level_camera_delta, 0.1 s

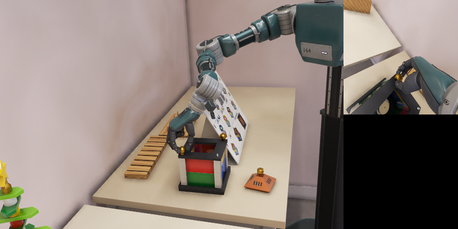R -11 554 1102, 0 100 -1, -99 0 -12, 16, tips 14 33 124, 25 63 125, 6 64 124, -10 41 58, -21 40 53. Base. Camera 714, -3 36 93, 100 9 0

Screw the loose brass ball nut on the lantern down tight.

R499500498500529500484t505533485i496482493m500487494r500500499l500500499 B500500500
